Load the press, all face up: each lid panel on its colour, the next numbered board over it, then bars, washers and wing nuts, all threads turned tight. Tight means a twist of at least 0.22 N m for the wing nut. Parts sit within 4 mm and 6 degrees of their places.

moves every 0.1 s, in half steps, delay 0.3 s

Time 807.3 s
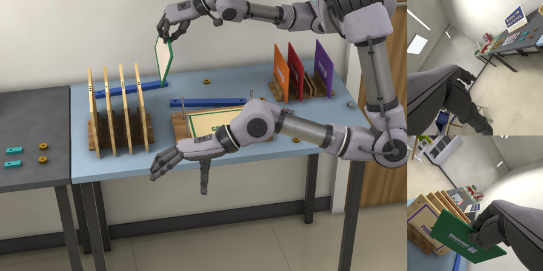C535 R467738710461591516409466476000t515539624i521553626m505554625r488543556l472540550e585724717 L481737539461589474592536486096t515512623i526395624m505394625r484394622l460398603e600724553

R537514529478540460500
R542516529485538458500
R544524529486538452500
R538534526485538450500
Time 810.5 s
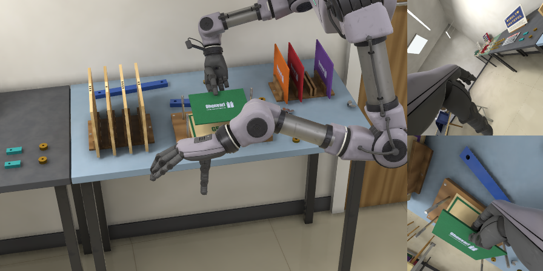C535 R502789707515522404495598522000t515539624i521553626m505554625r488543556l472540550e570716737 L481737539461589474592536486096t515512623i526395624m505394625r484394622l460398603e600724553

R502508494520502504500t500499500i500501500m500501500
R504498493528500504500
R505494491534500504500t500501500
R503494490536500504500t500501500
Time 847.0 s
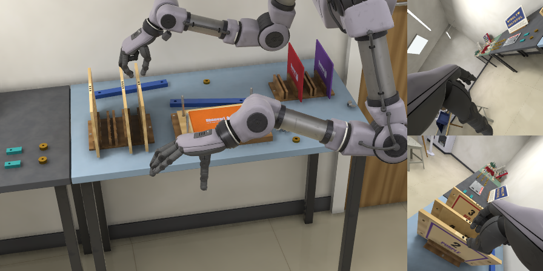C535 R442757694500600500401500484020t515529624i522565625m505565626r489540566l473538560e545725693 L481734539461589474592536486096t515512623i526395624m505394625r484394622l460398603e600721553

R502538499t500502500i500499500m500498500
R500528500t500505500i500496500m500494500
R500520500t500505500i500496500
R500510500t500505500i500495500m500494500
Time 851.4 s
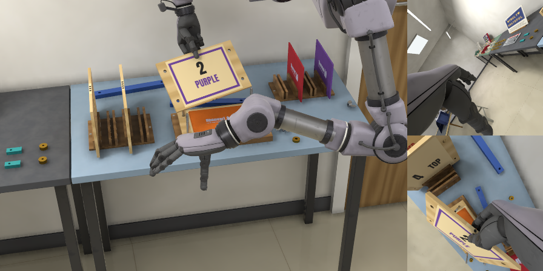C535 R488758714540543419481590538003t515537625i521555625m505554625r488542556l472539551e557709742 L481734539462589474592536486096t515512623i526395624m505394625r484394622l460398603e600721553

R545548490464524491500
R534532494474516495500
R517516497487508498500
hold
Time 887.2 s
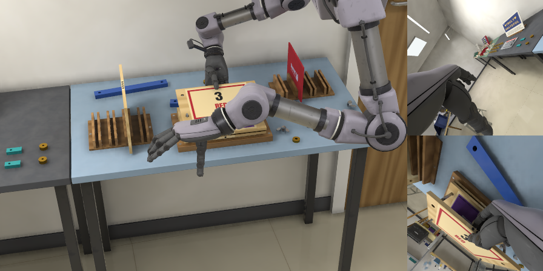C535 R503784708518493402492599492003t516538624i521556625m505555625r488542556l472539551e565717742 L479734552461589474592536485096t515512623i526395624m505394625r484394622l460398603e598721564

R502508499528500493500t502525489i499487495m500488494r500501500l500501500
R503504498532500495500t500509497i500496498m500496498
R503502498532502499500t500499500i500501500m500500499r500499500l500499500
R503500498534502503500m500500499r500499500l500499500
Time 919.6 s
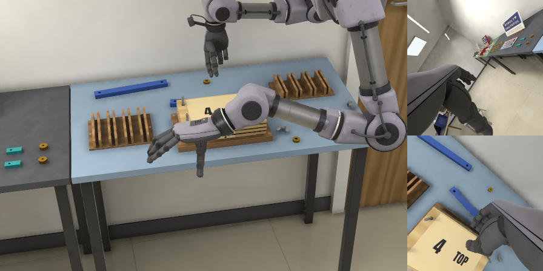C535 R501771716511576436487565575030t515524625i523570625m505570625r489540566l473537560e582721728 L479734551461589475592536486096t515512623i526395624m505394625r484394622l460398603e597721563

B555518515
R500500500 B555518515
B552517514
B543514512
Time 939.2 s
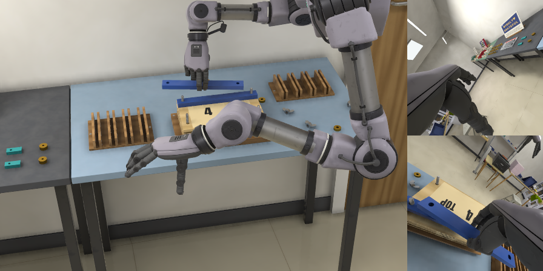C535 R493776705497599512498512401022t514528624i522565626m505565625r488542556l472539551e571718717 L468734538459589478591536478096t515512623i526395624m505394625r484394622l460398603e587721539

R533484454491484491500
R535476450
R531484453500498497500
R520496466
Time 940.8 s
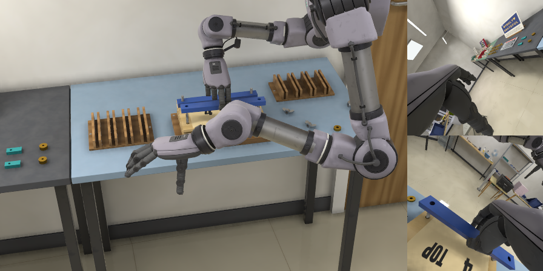C535 R508777678500600499516499401022t516528625i522565626m505565625r488543556l472540551e579725696 L468734538459589478591536478096t515512623i526395624m505394625r484394622l460398603e587721539

R500510500
hold
R503510500
hold
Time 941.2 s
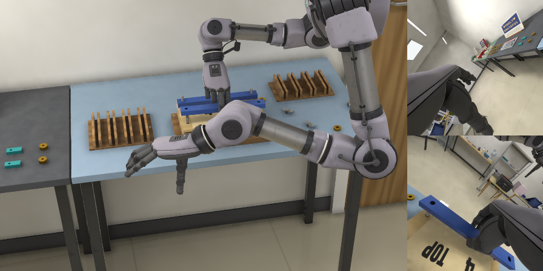C535 R507779678500600499516499401022t516528625i522565626m505565625r488543556l472540551e579725695 L468734538459589478591536478096t515512623i526395624m505394625r484394622l460398603e587721539

Rt503534486
hold
R503506500
R503498500
R503490500
R503480500
R500478500
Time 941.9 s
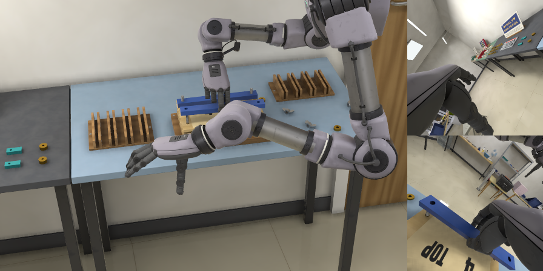C535 R507779678500600499516499401022t515528624i522565625m505565625r488543556l472540551e579725695 L468734538459589478591536478096t515512623i526395624m505394625r484394622l460398603e587721540

R500484500
hold
R498496501
R498498501
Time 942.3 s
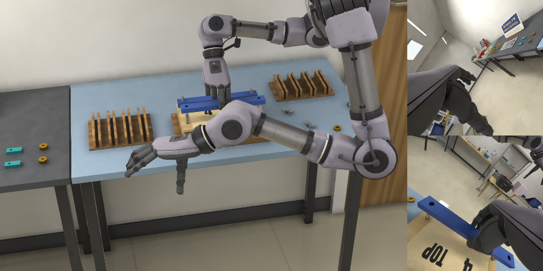C535 R508776678500600499516499401022t515528624i522565625m505565626r488543556l472540551e579725696 L468734538459589478591536478096t515512623i526395624m505394625r484394622l460398603e587721539

hold
hold
R500504500498498501500
R500508500
R500512500
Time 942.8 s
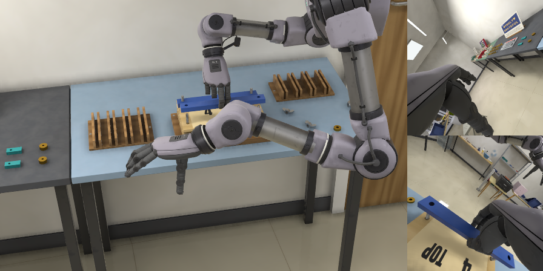C535 R508775678500600499516499401022t515528624i522565625m505565626r488543556l472540551e579725697 L468734538459589478591536478096t515512623i526395624m505394625r484394622l460398603e587721539

R500514500501498502500
R500514500
R502512499
R500508500
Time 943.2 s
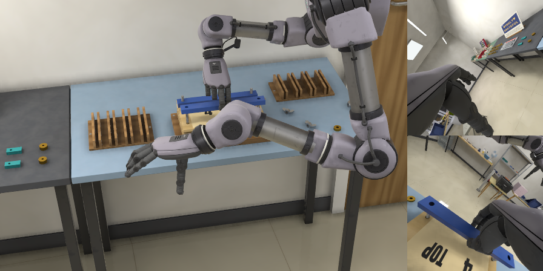C535 R508777678500600498517498401022t515528624i522565625m505565626r488543556l472540551e579725697 L468734538459589478591536478096t515512623i526395624m505394625r484394622l460398603e587721539

R500506500
R498504501
hold
hold
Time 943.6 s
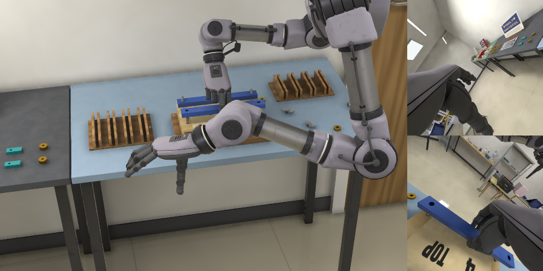C535 R508780678499600499518499402022t515528624i522565625m505565626r488543556l472540551e579725695 L468734538459589478591536478096t515512623i526395624m505394625r484394622l460398603e587721539

hold
R500502500
R500508500498502501500
R500518500
R501524502
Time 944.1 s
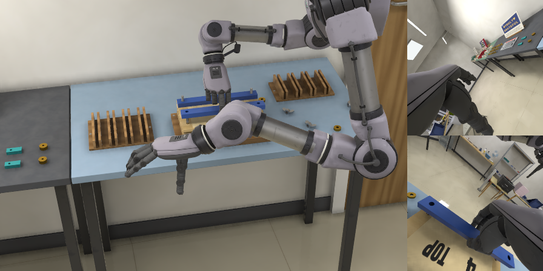C535 R508781678499600499517499402022t515528624i522565625m505565626r488543556l472540551e579725695 L468734538459589478591536478096t515512623i526395624m505394625r484394622l460398603e587721539

R500522500
R500518500t503526491i499485496m500487495
R500512500t501509498i500495499m500495499
Rt500499500i500501500m500501500
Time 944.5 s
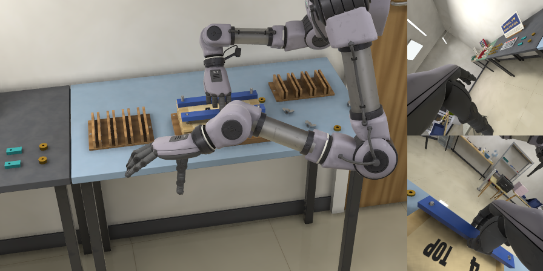C535 R508785678499600498517498401022t515528624i522565625m505565626r488543556l472540551e579725695 L468734538459589478591536478096t515512623i526395624m505394625r484394622l460398603e587721539

hold
hold
Rt500500499i500501500m500501500
Rt500498500i500503500m500503500
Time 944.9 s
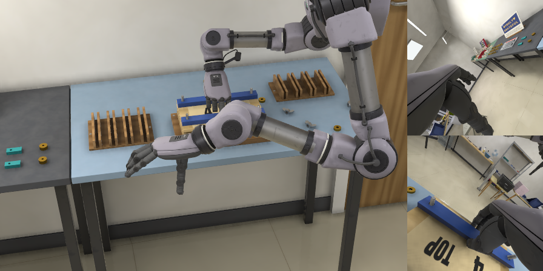C535 R508788678499600498517498401023t515527625i522566626m505566626r488543556l472540551e578726694 L468734538459589478591536478096t515512623i526395624m505394625r484394622l460398603e587721539

Rt500494499i501507499m500507499r500499503l500499502
Rt500492500i501507500m500507500r500498506l500499504
Rt500495500m500504500r500497507l500499504
Ri500501500r500499505l500499505
Rr500500504l500499504
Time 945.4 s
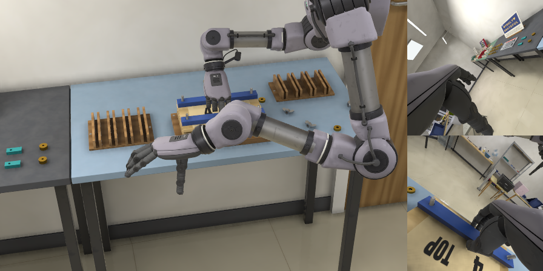C535 R508788678499600498517498401031t514524624i523570626m505570626r488543557l472540551e578726694 L468734538459589478591536478096t515512623i526395624m505394625r484394622l460398603e587721539

Rr500500503l500499504
Rl500499502
hold
hold
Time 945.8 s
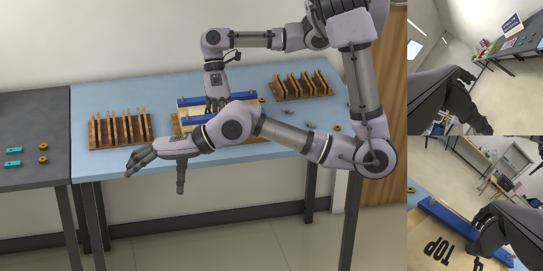C535 R508788678499600498517498401040t514519624i523574625m505574626r489540564l473539557e578726694 L468734538459589478591536478096t515512623i526395624m505394625r484394622l460398603e587721539

R500496500
R500486500
R500476500
R502472499
R500476500
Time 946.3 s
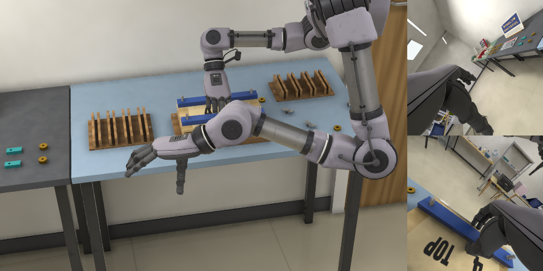C535 R508787678499600498517498401040t514519624i523574625m505574626r489540566l473538559e578726694 L468734538459589478591536478096t515512623i526395624m505394625r484394622l460398603e587721539

R500486500
hold
hold
hold
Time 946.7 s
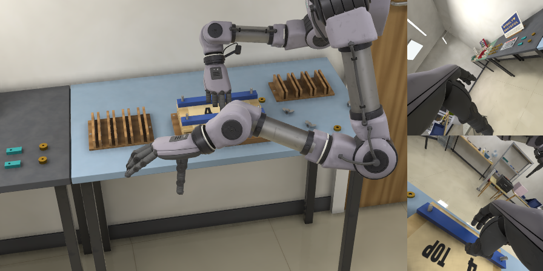C535 R508782678499600498517498401040t514519624i523574625m505574626r489540566l473538559e580725695 L468734538459589478591536478096t515512623i526395624m505394625r484394622l460398603e587721539

Ri500501500
Rt500497501i500505501m500496498
Rt500488501i501515502m500482487
Rt500477500i502522501m500472469
Rt501474498i502522499m500477460
Rt501480497i502516497m500488467
hold
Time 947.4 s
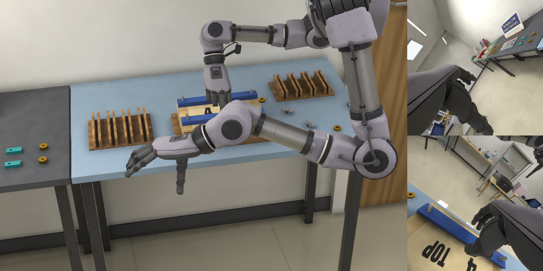C535 R508781678499600498517498401044t514515625i523580627m505568622r489540566l473538559e580725695 L468734538459589478591536478096t515512623i526395624m505394625r484394622l460398603e587721539

Rt500496499m500498493
Rm500499494
Rm500500496
Rt500505501i500502499
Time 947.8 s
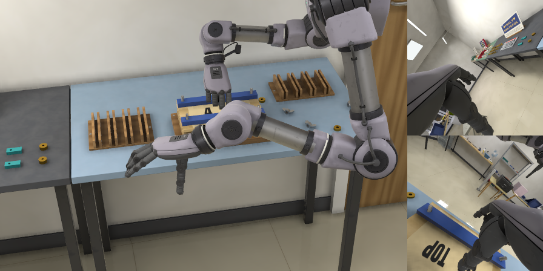C535 R508781678499600498517498401069t515489623i525601626m505544580r489540566l473538559e580725695 L468734538459589478591536478096t515512623i526395624m505394625r484394622l460398603e587721539

R512502499502500496500t500510502i500499500
R530504498505502494500t500512501i500496499
R558506498509502491500t500512500i500494499
R584508497511502487500t500511494i499494499
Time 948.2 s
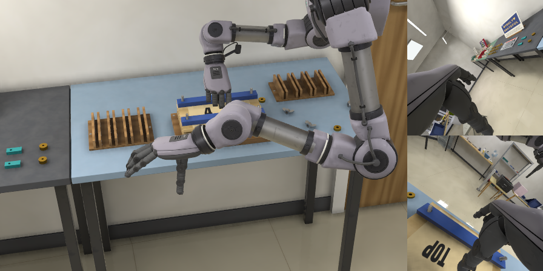C535 R508781678499600498517498401069t515488623i525600626m505543575r489540566l473538559e580725695 L468734538459589478591536478096t515512623i526395624m505394625r484394622l460398603e587721539

R599504498511504487500t500511489i499493497
R606502500507506490500t500511486i499492493
R608508499504510495500t500510489i499491489
R603518493500512500500t500510494i499491487
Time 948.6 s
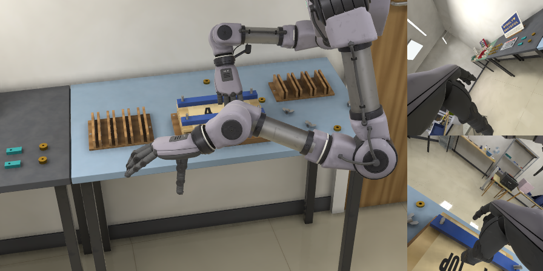C535 R520783678506600504515503401049t515504623i525592626m505543575r489540566l473538559e588724692 L468734538459589478591536478096t515512623i526395624m505394625r484394622l460398603e587721539

R600532485495520506500t500509498i499491491
R595546481493528510500i499490495
R578560486494536512500t500501499i500501500
R559568490495544513500t501507498i500495498m500500498r500500499l500500499
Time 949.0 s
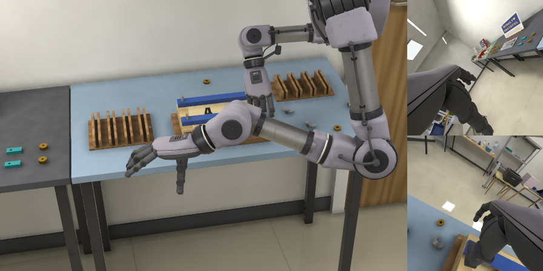C535 R543785677510599507509506401029t515518609i524580615m505543575r489540566l473538559e610716692 L468734538459589478591536478096t515512623i526395624m505394625r484394622l460398603e587721539

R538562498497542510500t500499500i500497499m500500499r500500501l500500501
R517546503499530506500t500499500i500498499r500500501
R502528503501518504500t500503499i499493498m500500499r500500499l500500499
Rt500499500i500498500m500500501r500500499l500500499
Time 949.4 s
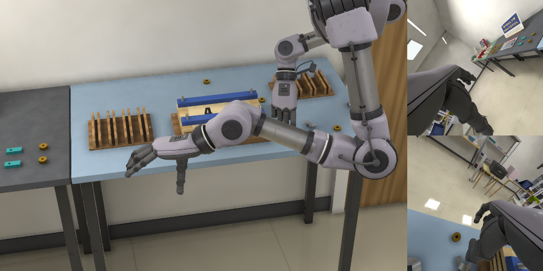C535 R560797674503600500481501402020t516524608i523574610m505544574r489540566l473538559e626703692 L468734538459589478591536478096t515512623i526395624m505394625r484394622l460398603e587721539

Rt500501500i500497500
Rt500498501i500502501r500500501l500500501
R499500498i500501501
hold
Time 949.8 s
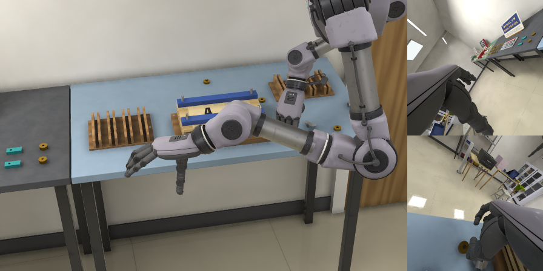C535 R563804674500600500466500406014t516526607i523567608m505544573r489540565l473538559e628702691 L468734538459589478591536478096t515512623i526395624m505394625r484394622l460398603e587721539

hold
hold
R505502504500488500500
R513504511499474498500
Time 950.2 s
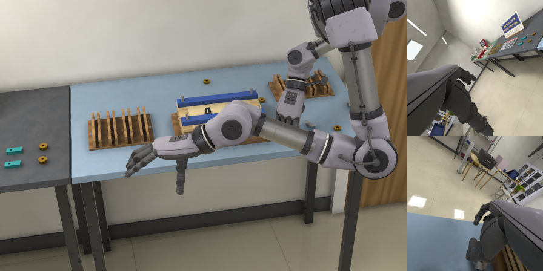C535 R563804674500600500466500406017t516524608i523569610m505543574r489540566l473538559e628702691 L468734538459589478591536478096t515512623i526395624m505394625r484394622l460398603e587721539

R518502522500458497500
R519500533500442497500
R512498543500436497500
R499496550500436500500
